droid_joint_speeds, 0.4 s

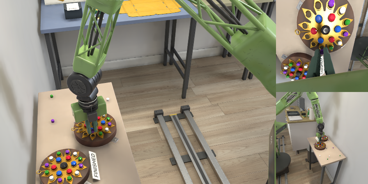R joints -3 46 115 0 18 49, 781 36 54, 0 0 -100, -72 -69 0, 11. Torso joints 696. Camera 370 680 839, 27 -73 -63, -94 -34 0

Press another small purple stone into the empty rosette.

[0.00, 0.05, 0.00, 0.00, -0.05, 0.00, 1.00, 0.000]
